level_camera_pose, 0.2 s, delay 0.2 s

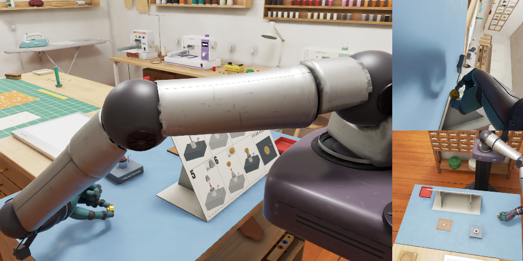R -229 502 673, 77 52 38, -42 -4 90, 12, tips 16 28 124, 16 65 125, 7 44 66, -10 42 59, -22 41 54. Base. Camera 546, 0 39 92, 100 1 0
R443625418577552538458496590012t500500500i500500500m500500500r500500500l500500500 B500500500

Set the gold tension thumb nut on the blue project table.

R440630410581538544451504587000t499504499i500496499r500500499
